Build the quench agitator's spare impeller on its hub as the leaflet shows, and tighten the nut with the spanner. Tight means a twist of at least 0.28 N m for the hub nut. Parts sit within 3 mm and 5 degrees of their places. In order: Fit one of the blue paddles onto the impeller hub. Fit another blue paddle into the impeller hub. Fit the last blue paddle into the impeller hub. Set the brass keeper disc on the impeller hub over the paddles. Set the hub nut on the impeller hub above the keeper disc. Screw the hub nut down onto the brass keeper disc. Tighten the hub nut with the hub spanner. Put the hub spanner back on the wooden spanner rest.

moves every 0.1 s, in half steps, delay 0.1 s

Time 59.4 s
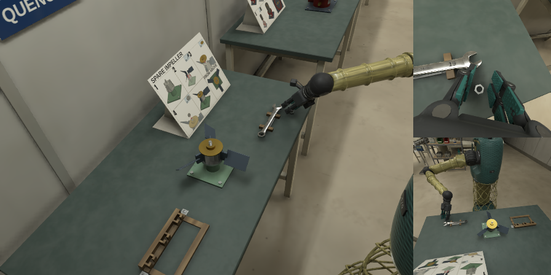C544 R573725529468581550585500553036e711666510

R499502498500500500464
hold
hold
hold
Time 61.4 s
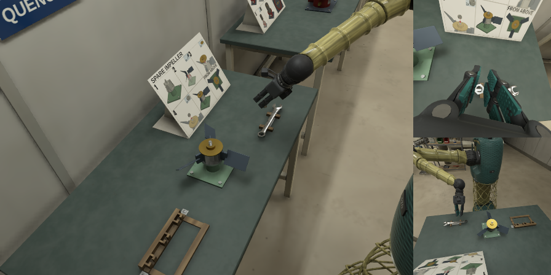C544 R533686496455581538564499577018e659601524

R412458427498480501500
R411466425498480501500
R409474422498480501500
R409482422498480501500
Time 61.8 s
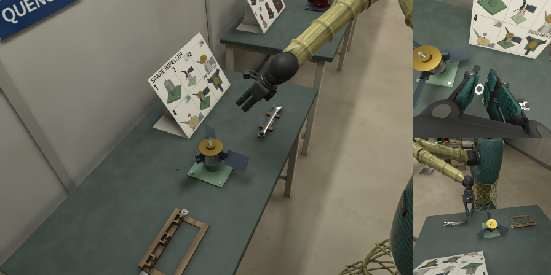C544 R515678480451581531553500585018e636585518

R409490422498478501500
R407494423498478501500
R407498423499480503500e399484462
R419514430499484503500e408498468
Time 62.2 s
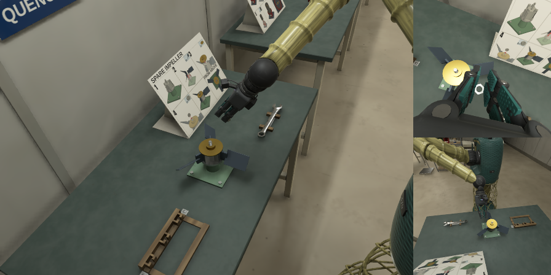C544 R498676466447581524541500591018e619579512

R437536446498486501500
R462544468498490501500
R484544487
R498530497
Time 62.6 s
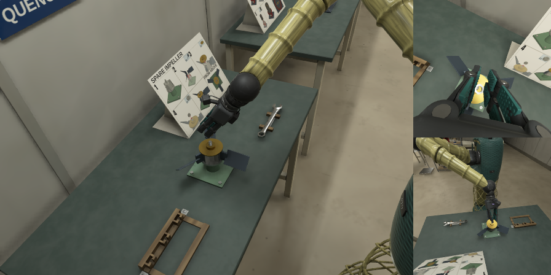C544 R483683454445581519532500595018e600581506

R500514500
R500502500
hold
hold
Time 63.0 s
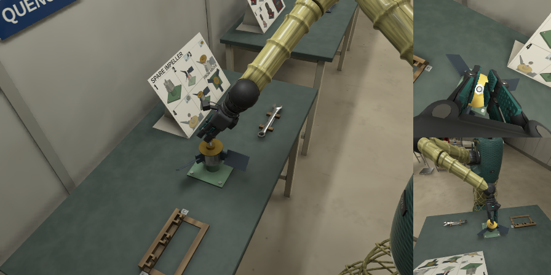C544 R483686454444581518532500595018e600582506

R500500500
R500504500
R499508503
R499508503
R499508503
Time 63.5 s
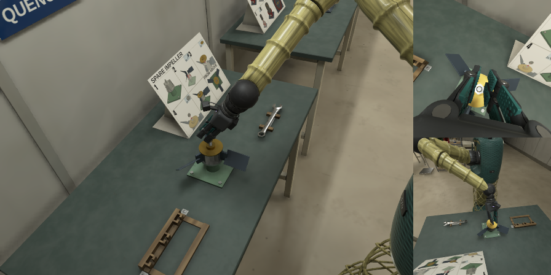C544 R483687455444581518532500595018e600583507

R500510500
R500510500
R500510500
R500508500
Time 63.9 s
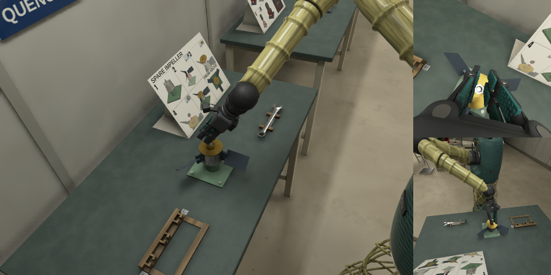C544 R483689455444581518532500595018e599584507

R502508499
R501508497
hold
hold
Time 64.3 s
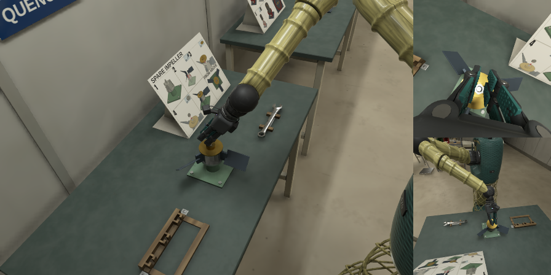C544 R483691455444581518532500595018e598585507

R500500500502500499514
hold
R499500498500500500500
hold
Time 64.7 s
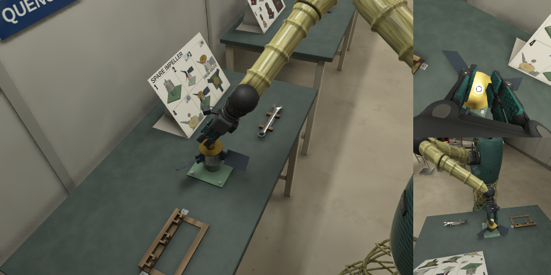C544 R483691455445581519532500595032e598585507

R500498500
R500492500502496499500
R500484500507490496500
R501478497513478491500
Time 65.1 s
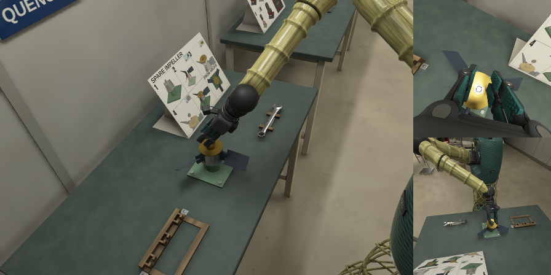C544 R483691455445581518531499595032e598584507

R502480496522462485500
R501486497531444479500
R502492499538432474500e488450465
R501496497538428474500e484458465
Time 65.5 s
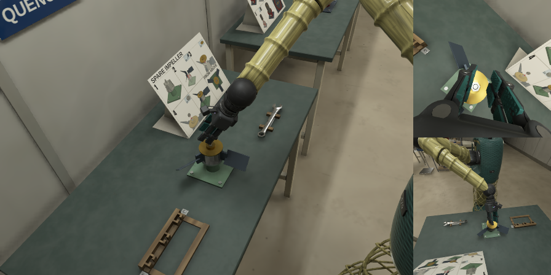C544 R483687455449585517496478598032e597573500

R502500499535426474500
R502502499531428474500e481460462
R502504499528430474500
R502504499526430475500
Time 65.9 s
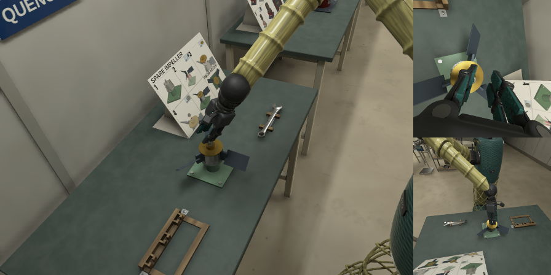C544 R484687455457589514448463577032e594567494

R503504498522430475500
R503504498520430477500
R502504499520428477500e495538525
R501504497518426476500e499556537
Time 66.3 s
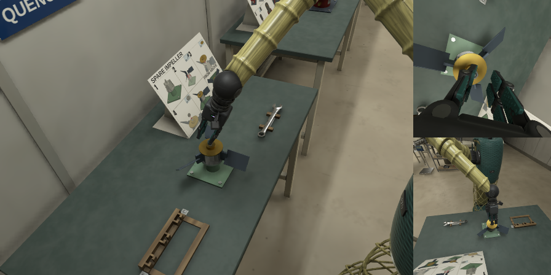C544 R484688455467594510412466534032e592567493

R502504499516424477500
R502504499512420478500e500568539
R502502496512416478500e499576542
R503506501510414479500
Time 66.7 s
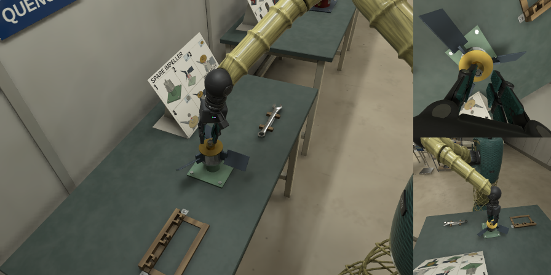C544 R485688454479598506405481476032e591579500

R502506499507412481500
R502504496505410482500
R502504496504408485500
R502504499504406488500
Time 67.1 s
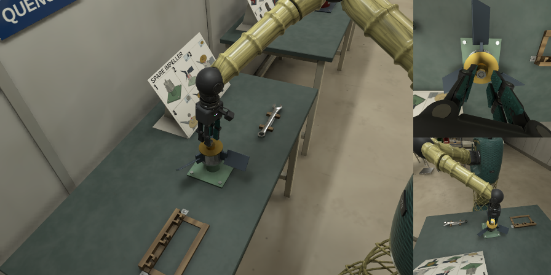C544 R485690454493600502444498417032e589589504

R503504501500404490500
R502502499499412491500
R501500497499432496500
R499500498501458497500
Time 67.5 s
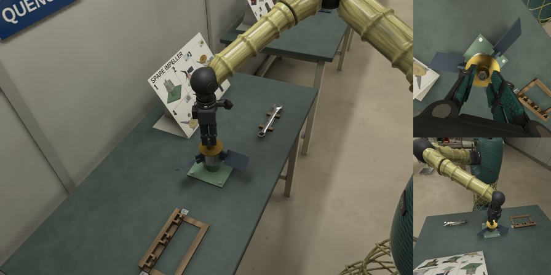C544 R486690454499600500501500400032e588594505

R500500500500480500500
R500500500500494500500
hold
hold
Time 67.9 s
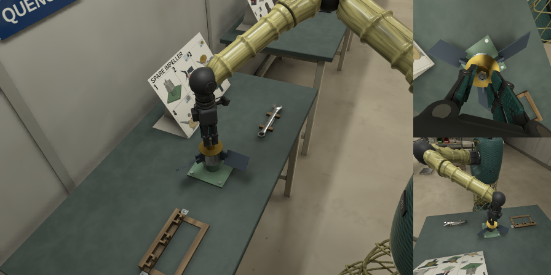C544 R486690454500600500521500402032e587595505

R501500497
hold
hold
R501506502
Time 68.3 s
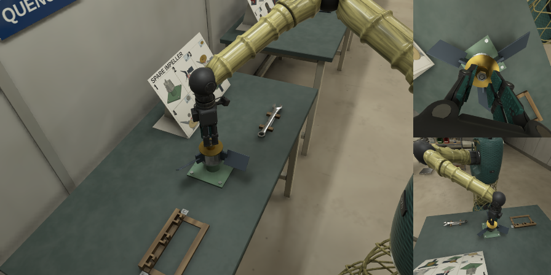C544 R486691454500600500521500402032e587595505

R501512502
R503514501
R502512499500500500483
hold
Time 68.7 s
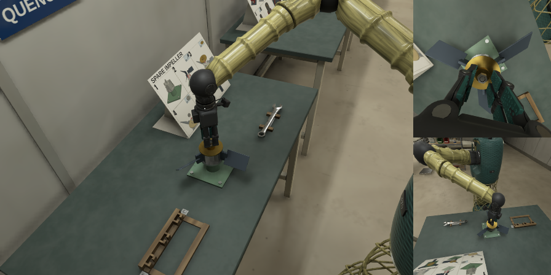C544 R486693454500600500521500402032e587596505

R499502498
hold
R500500500500506500500
R500500500500538500500
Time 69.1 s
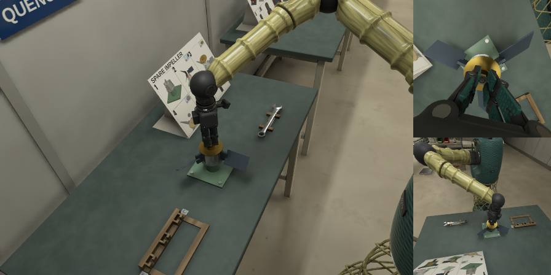C544 R486694454500600500520500402016e587596505

R500500500500574500500
R500500500502594499500
R500500500502602499500
R500500500500604500500
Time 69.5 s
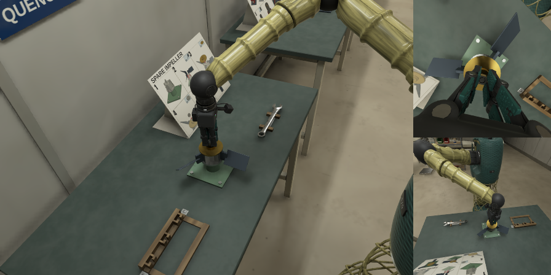C544 R486694454500600500466500406016e586592503

R500500500500604500500
R500500500500604500500
R500500500502604499500
R500500500501606497500
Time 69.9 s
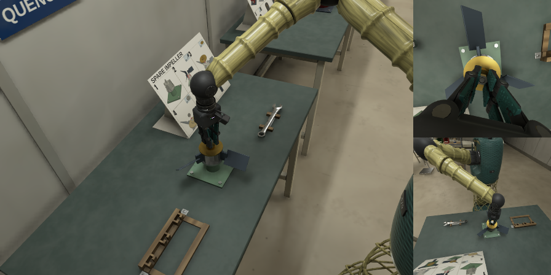C544 R486694454499600500410499457016e585587500

R500500500500608500500
R500500500500608500500e493462476
R500500500502608499500
R500500500502610499500
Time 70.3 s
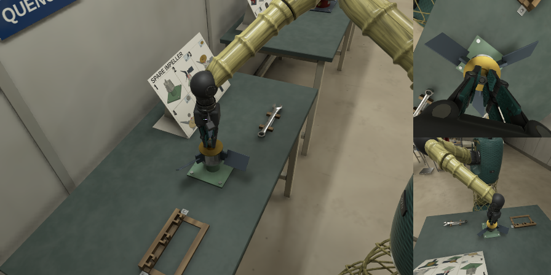C544 R486694454499600499403500525016e584582497

R500500500502610499500
R500500500502610499500
R500500500502612499500e488456460
R500500500500614500500
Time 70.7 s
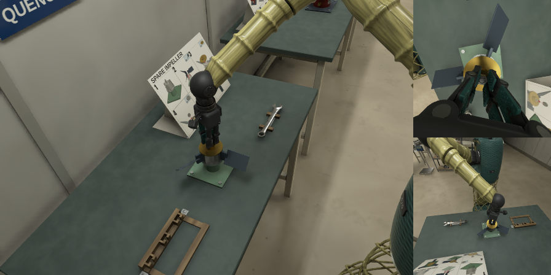C544 R486694454500600500461500592016e581572489

R502500499502614499500
R502498499502614499500e480452446
R500500500502614499500
R500498500502614499500e478452435
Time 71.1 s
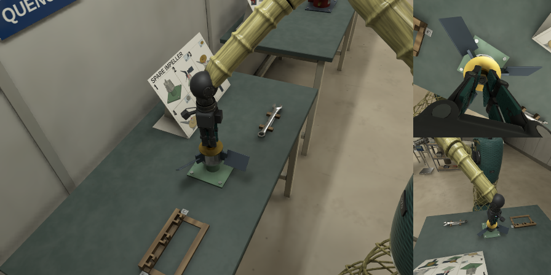C544 R486694454500600499544501590016e577563478

R500498500502614499500
R502498499502614499500
R502500499502614499500e473460421
R501500502502614499500
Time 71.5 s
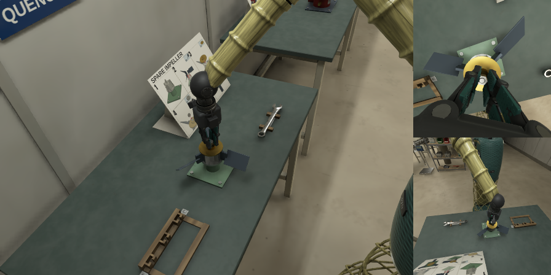C544 R486694454500600499593501536016e574556468

R500500500502614499500
R501500502502610499500
R501498502502592499500e486486458
R501498502503566498513e498500497
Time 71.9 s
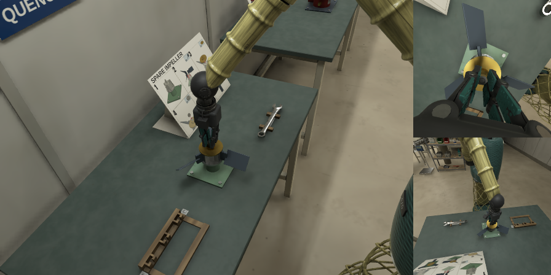C544 R486694454499600499584500446016e568549451

R501498502502534499500
hold
R501500497
R499500496500492500500e503506515
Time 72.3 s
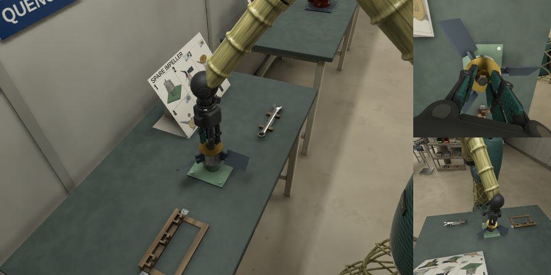C544 R486694454499600500570500429029e568549452

R501500497499460498500e521526570
R503500501500424500500e534544605
R501502504498402501500
R500500500498394501500
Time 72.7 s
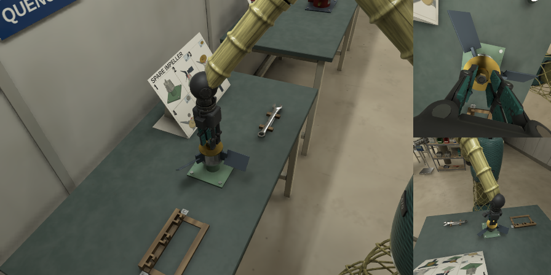C544 R486694454500600500592500461029e574557469

R498498497500390500500
R499498496501390502500
R500500500498388501500
R500500500498388501500e516542549
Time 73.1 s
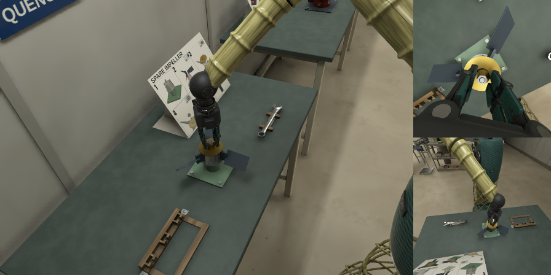C544 R486694454500600500591500541029e579566483

R500500500500390500500
R499500496500390500500
R501500497498390501500
R500500500498390501500
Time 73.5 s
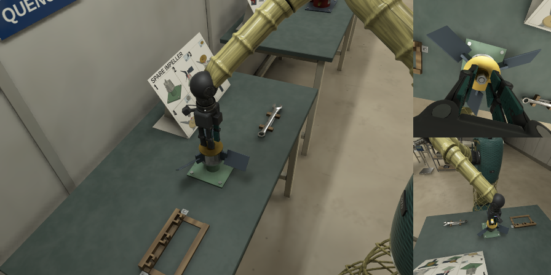C544 R486694454500600500532500595029e582575492

R501500502500390500500
R500500500500392500500
R501500497500394500500
R501500497498396501500
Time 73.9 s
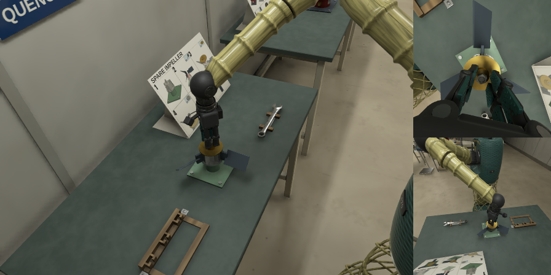C544 R486694454500600500453500588029e584583498

R499500498498394501500
R500500500500394500500e506524515
R499500498500394500500
R501500497500394500500
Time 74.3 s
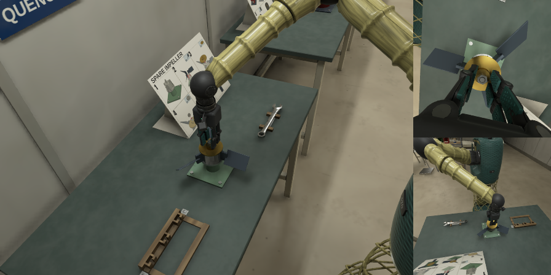C544 R486694454500600500404500529029e585589502

R500500500498394501500
R500500500498394501500
R500500500500394500500
R501500497501394502500
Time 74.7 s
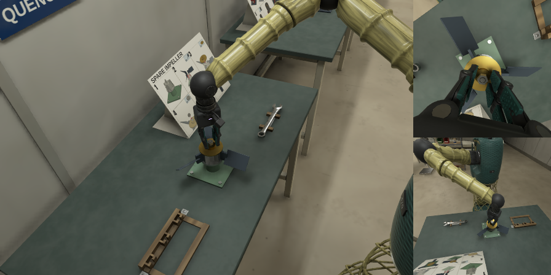C544 R486694454500600500408500461029e586594504

R501500497501398502500
R499498498500406500500
R500500500500430500500
R500500500500466500500
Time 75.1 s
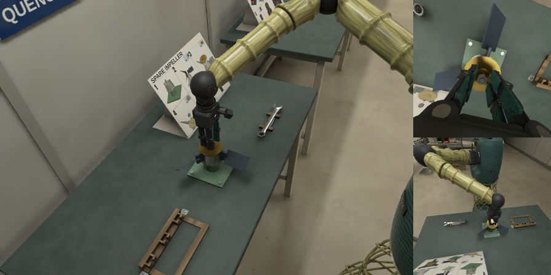C544 R486694454500600500460500408029e587598506

hold
hold
hold
R499500498500500500486
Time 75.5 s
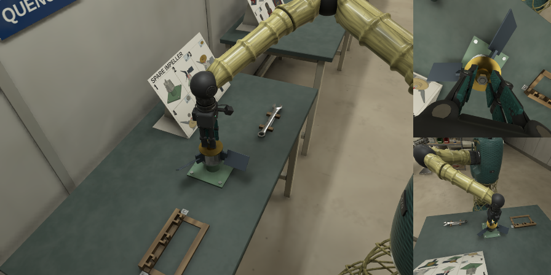C544 R486694454500600500474500403029e587599506

hold
hold
hold
R500498500500520500500
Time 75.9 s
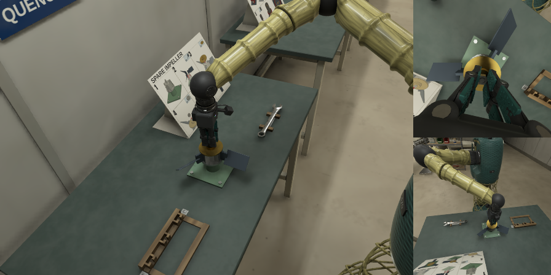C544 R486694454500600500474500403016e587599506

R500498500500556500500
R500498500500586500500
R500498500500598500500
R500498500500602500500
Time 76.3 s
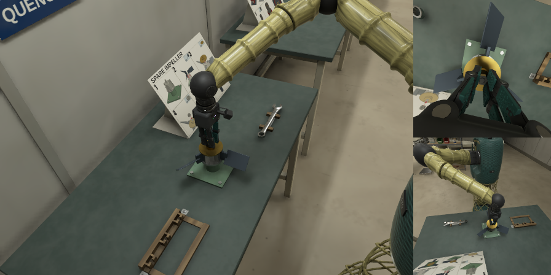C544 R486694454500600500442500419016e587597506

R500498500502604499500
R500498500502604499500
R500500500500606500500
R500500500500608500500
